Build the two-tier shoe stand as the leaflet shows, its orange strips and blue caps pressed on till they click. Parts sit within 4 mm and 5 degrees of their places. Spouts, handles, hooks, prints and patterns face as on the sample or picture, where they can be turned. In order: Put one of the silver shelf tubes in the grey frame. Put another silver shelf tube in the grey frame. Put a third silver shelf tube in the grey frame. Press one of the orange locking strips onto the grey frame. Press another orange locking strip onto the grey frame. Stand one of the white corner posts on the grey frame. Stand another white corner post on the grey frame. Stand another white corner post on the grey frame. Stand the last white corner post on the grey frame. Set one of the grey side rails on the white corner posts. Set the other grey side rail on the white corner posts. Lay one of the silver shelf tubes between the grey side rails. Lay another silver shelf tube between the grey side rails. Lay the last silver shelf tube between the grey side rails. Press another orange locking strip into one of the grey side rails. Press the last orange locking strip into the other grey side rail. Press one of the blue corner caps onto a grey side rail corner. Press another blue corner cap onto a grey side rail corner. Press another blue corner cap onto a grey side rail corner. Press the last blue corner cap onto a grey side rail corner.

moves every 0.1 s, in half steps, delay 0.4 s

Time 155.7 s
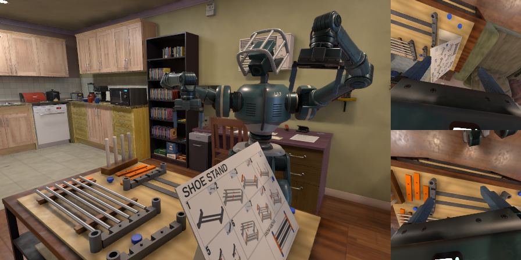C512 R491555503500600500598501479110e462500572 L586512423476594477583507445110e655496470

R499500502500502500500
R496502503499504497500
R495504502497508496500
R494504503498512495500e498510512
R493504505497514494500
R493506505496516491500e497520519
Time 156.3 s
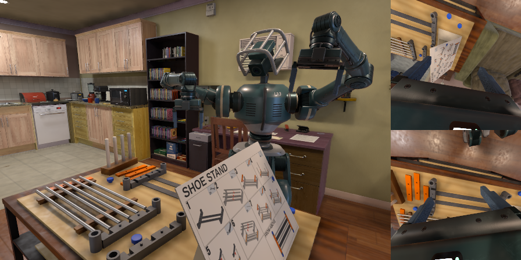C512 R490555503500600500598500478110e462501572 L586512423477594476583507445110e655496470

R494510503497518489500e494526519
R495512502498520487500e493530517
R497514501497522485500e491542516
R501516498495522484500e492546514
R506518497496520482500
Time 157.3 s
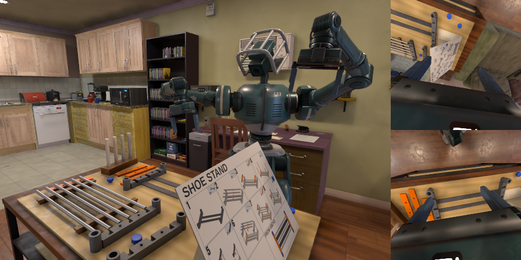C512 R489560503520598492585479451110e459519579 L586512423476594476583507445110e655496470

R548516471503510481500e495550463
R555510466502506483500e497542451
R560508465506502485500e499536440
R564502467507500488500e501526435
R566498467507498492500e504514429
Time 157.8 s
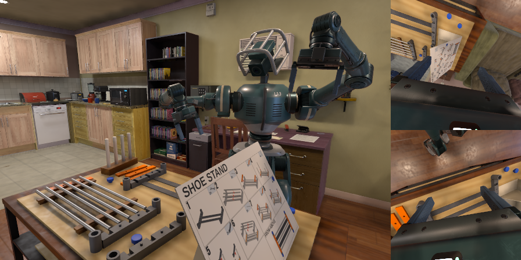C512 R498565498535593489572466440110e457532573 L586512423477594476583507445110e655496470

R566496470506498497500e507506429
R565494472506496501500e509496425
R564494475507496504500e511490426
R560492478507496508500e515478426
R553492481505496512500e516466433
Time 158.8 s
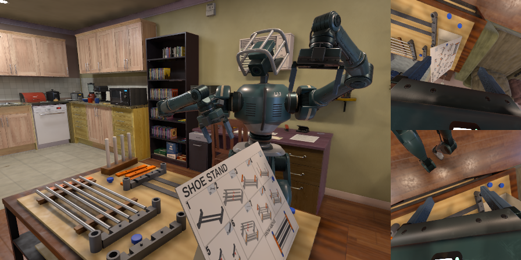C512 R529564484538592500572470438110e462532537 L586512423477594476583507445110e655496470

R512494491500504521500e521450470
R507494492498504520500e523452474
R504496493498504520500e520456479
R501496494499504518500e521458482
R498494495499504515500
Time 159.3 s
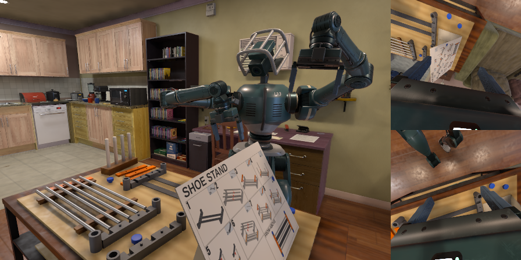C512 R536563481520598503576486437110e468519526 L586512423477594476584507445110e655496470

R497494496498504512500e513470493
R496496498499504511500
R498498499498502508500
R498500499e504488500
hold
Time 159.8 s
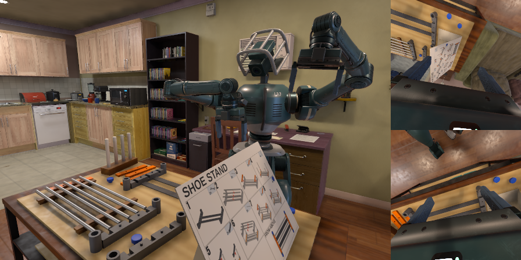C512 R536561480505600501575497434110e472509522 L586512423477594476584507445110e655496470

hold
hold
B501499500
B506495503
B515488508
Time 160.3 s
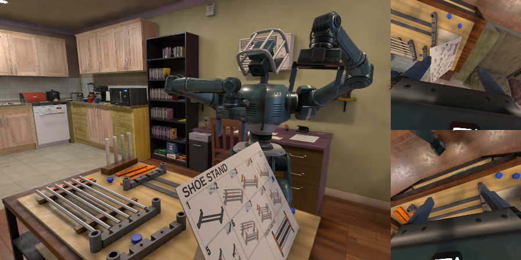C512 R536561479500600500574500433110e474506522 L586512423477594476583507445110e655496470

B527480514
L496502495500500500500 B535474518
B540470520
B539470519
B534474517
L502500501 B526480514
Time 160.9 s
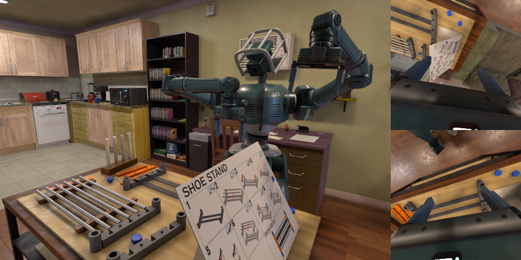C512 R531561472500600500576500435110e466506510 L583511417477594475585507448110e649496465

B515488508
hold
hold
R502498501
hold
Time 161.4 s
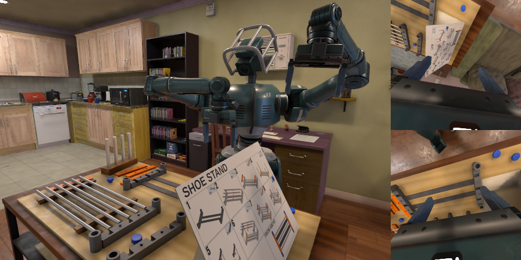C512 R520561453500600500580500440110e454507490 L575512402479594474588507453110e640496455

hold
hold
hold
R476508498500506500460
R447516496500514500460
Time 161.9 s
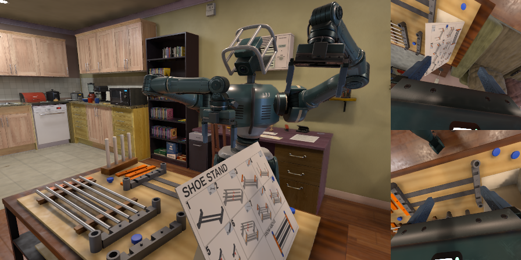C512 R520561453500600500580500440110e454507490 L575512402479594474588507453110e640496455

R413526496500524500460
R393530496500532500460
R383534498500540500460
R384534496500546500460e459526571
R387534495502550501460
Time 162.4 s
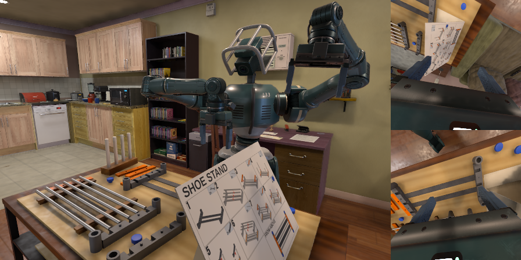C512 R513563453500600500576500435092e449510496 L575512402478594474588507453110e640496455

R387532493502552501462
R391532495502552501500
R393532496499554502500
R393532496499554502500
R393532496500554500500
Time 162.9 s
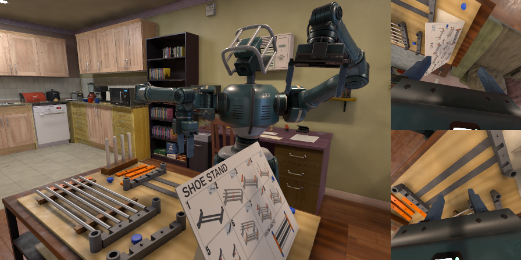C512 R484571451501600500545500411047e438518513 L575512402478594474588507453110e640496455

R393532496500552500500
R391532495499552502500e497504514
R389534494501552503500
R387534493499550502500
R388538496500546500500
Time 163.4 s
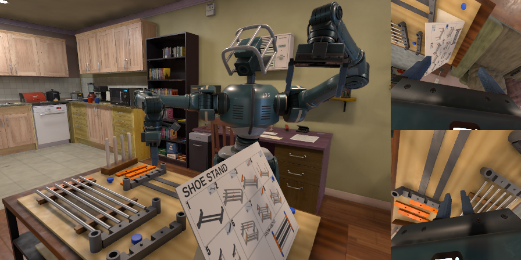C512 R456580450501600500498500400023e435523523 L575512402478594474588507453110e640496455

R387538495500542500500
R392542493500536500500
R399546493499528502500
R428546495499516502500
R462540495
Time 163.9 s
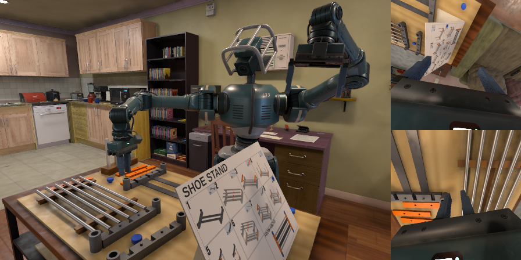C512 R427589449501600500455501410023e435525522 L575512402479594474588507453110e640496455

R488524498
hold
R501500498
hold
hold
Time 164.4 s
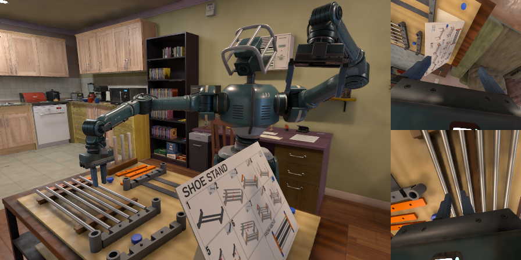C512 R408600448501600500441500420023e437528515 L575512402479594474588507453110e640496455

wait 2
R503514499
R504526497
R504534497
R501530498
R500522500
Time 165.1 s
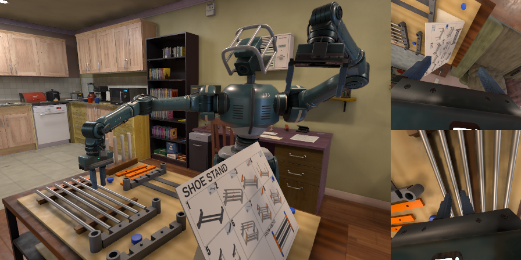C512 R408601447500600500441500419023e437529515 L575512402479594474588507453110e640496455

R500512500
R500506500
hold
hold
R500500500500500500477
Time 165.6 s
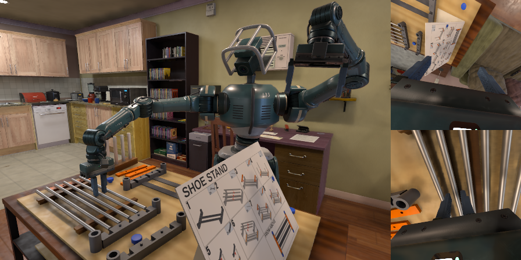C512 R409607447500600500441500419023e438531513 L575512402479594474588507453110e640496455

hold
hold
hold
hold
hold
hold
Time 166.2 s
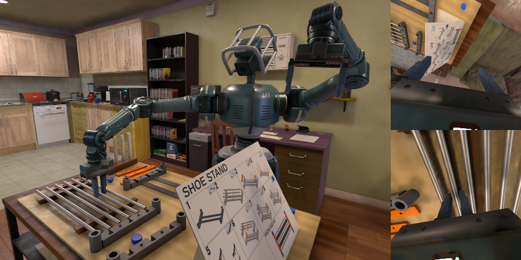C512 R409608447500600500441500419012e438531513 L575512402479594474588507453110e640496455

hold
R500474500
R503446499
R518428501e496470520
R539432499
R574452495
R602476492
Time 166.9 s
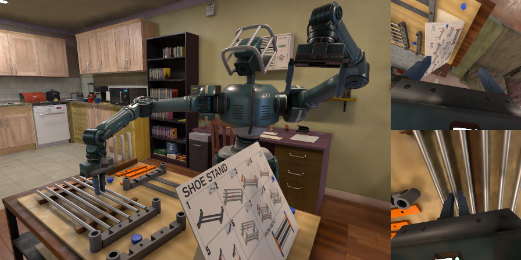C512 R409603447500600500441500419011e437529514 L575512402479594474588507453110e640496455

R618492492
R622498489
R619504490
R621508491e506490481
R624508490
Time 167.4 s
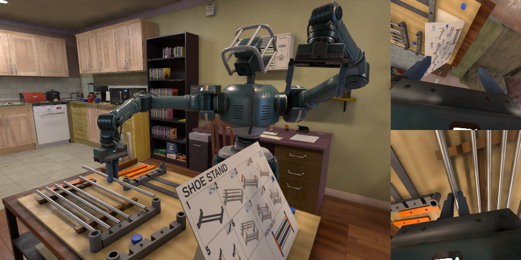C512 R429592446500600500441500419011e435525520 L575512402479594474588507453110e640496455

R622510489
R617516491
R608522491
R574528495
R539532499
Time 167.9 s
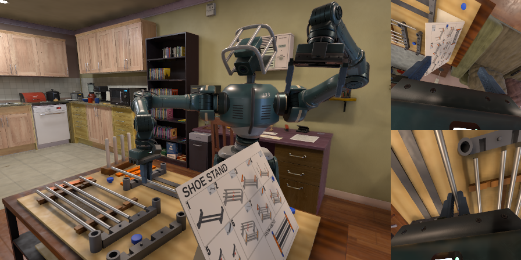C512 R460594444500600500441500419011e437524514 L575512402479594474588507453110e640496455

R513524500
hold
hold
hold
R499508497
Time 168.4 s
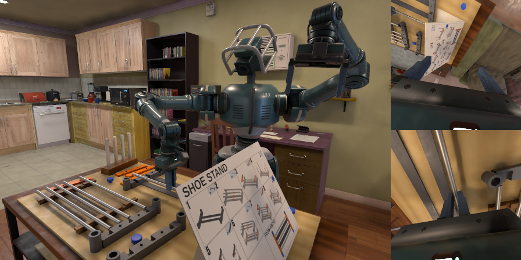C512 R477601443500600500441500419011e441525506 L575512402479594474588507453110e640496455

R499520497
R501526498
R500526500e504500493
R500522500e504498493
R500514500e502500496
R500506500e500502500
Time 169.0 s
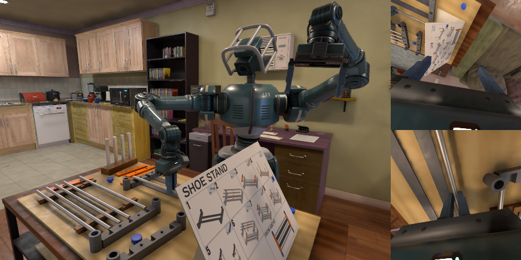C512 R477604442501600500441500419011e441526505 L575512402479594474588507453110e640496455

R500502500e500500500
Re500500500
hold
R500500500500500500512
hold
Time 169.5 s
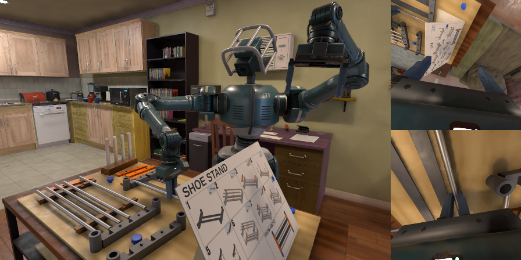C512 R477608442501600500441500419011e441526504 L575512402479594474588507453110e640497455

hold
hold
R500498500
R500488500
R500474500
R500462500
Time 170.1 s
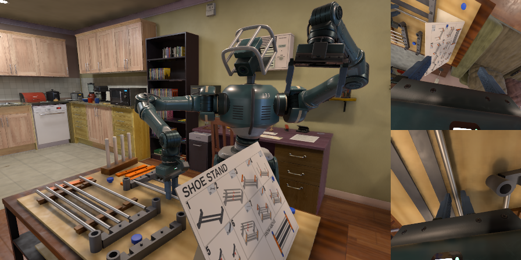C512 R477607442501600500441500419023e441526504 L575512402479594474588507453110e640497455

R495458502
R465460506
R432468513
R398480520
R381490522
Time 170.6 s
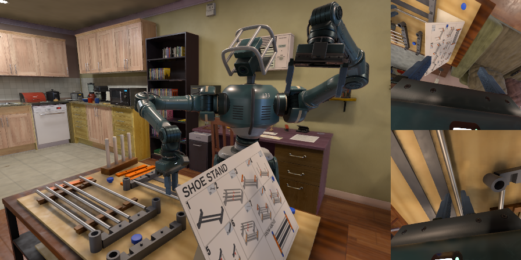C512 R477601442500600500441500419023e441524505 L575512402479594474588507453110e640497455

R371496523
R370500525501498503500e488500546
R372502526
R373502524
R376508523
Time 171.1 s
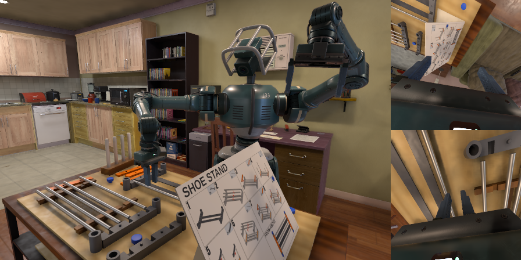C512 R451596447501600500441500419023e436525519 L575512402478594474588507453110e640497455

R384514521
R422524514
R457530508
R485524503
hold
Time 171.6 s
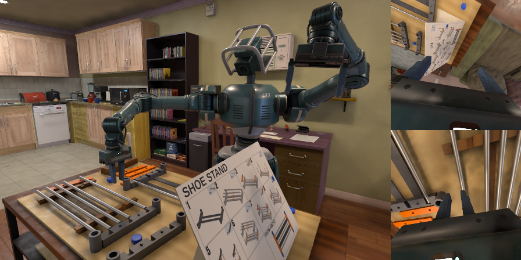C512 R419597453500600500442500419023e434527524 L575512402479594474588507453110e640496455

hold
hold
hold
R500512500
R501526498
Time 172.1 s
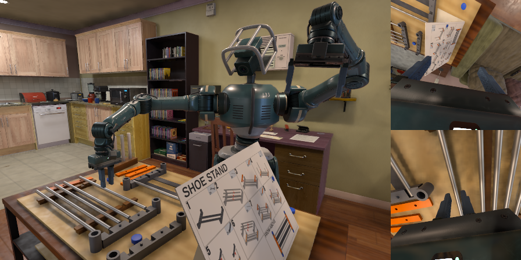C512 R413602454500600500442500419023e435528523 L575512402479594474588507453110e640496455

R500534500
R500530500
R500522500
R501512498
hold
R500502500
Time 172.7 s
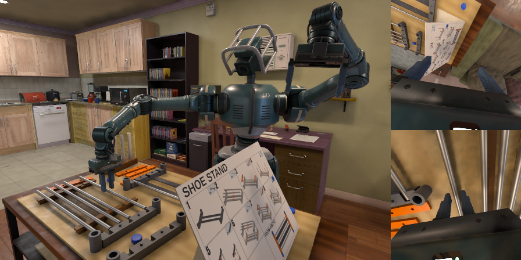C512 R413607454500600500442500419023e435529522 L575512402479594474588507453110e640496455

R500500500500500500477
hold
R500500500
hold
hold
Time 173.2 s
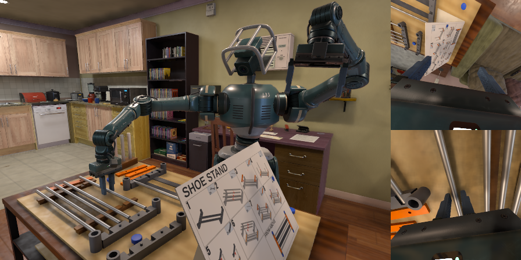C512 R413609454500600500442500419019e435530521 L575512402479594474588507453110e640496455

hold
R500474500
R503446499
R521430500
R545430502
R579452502
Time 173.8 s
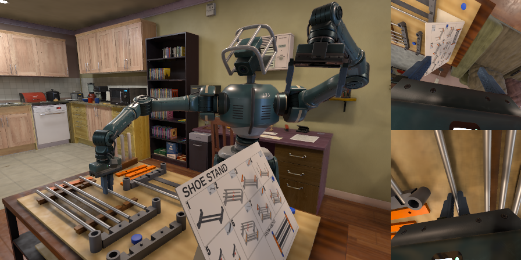C512 R413608454500600500442500419011e435529522 L575512402479594474588507453110e640496455

R611476501e499490518
R626494503e499494506
R629500502e501494498
R631506503
R631506503
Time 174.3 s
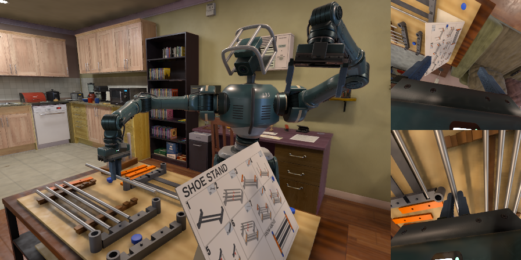C512 R429594454499600500442499419011e434526528 L575512402479594474588507453110e640496455

R631508503
R631510503
R624514502e516488441
R615520502501500498500e520490434
R581528501
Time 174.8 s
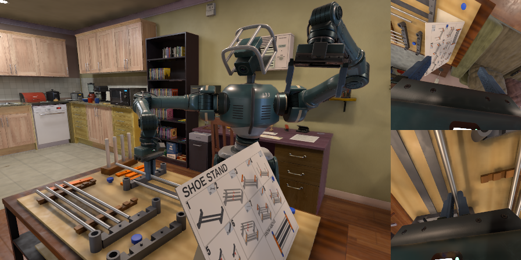C512 R462595455499600500442499419011e435525523 L575512402479594474588507453110e640496455

R545534502
R515524501
R503508499
hold
hold
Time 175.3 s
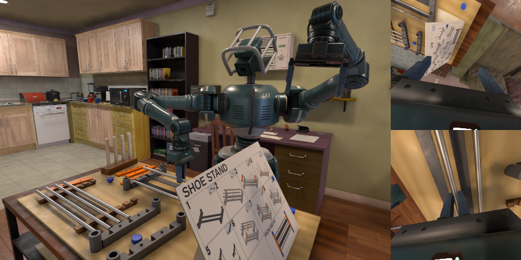C512 R486601456500600500442500419011e439525510 L575512402478594474588507453110e640496455

R500510500
R500520500
R500526500
R498524499
R500520500
R500516500
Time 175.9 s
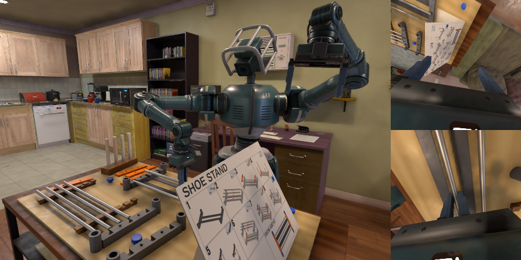C512 R487603456500600500442500419011e439526509 L575512402479594474588507453110e640497455

hold
hold
hold
R500500500500500500512
hold
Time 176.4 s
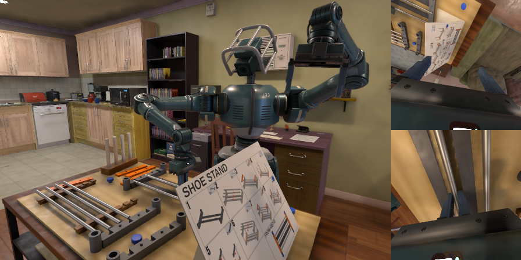C512 R487608456500600500442500419011e439527508 L575512402479594474588507453110e640497455

hold
hold
R500498500
R500486500
R500474500
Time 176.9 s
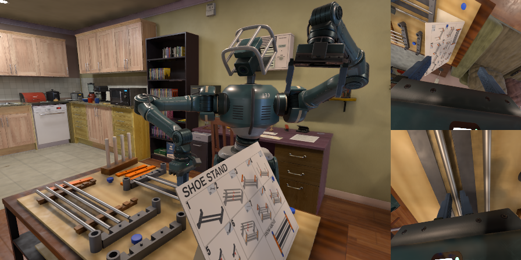C512 R487609456500600500442500419023e439527508 L575512402479594474588507453110e640497455

R500464500
R494458499
R463460493497500501500
R427466487496500503500
R391478482495500504500e484496550
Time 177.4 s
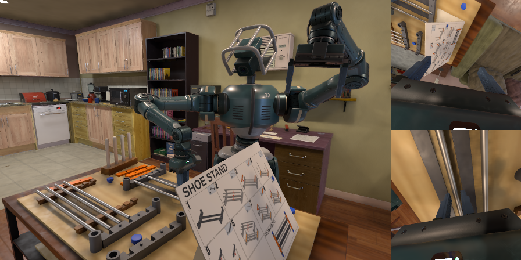C512 R487604456500600500442500419023e439526509 L575512402479594474588507453110e640497455

R373488478493500505500e487498550
R362494477492500507500
R362496477491500509500
R362496477491500509500
R362496477489500508500
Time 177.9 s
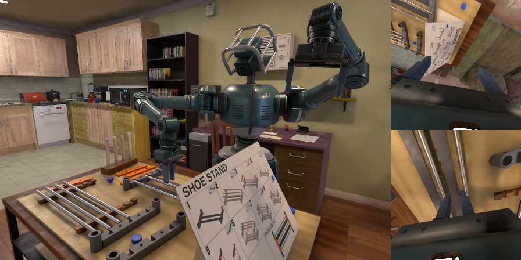C512 R467597452498600496442496419023e436525520 L575512402478594474588507453110e640496455

R364498478489500508500
R362500477491500509500
R365504476492500507500e504500475
R378510477494500506500e508500465
R413522484495500504500e508502465
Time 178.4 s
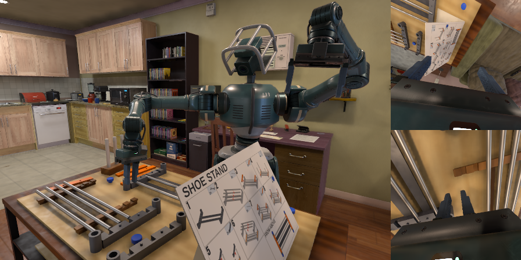C512 R431596446492599488442485420023e434527526 L575512402478594474588507453110e640496455

R455530491
R482524495
hold
hold
hold
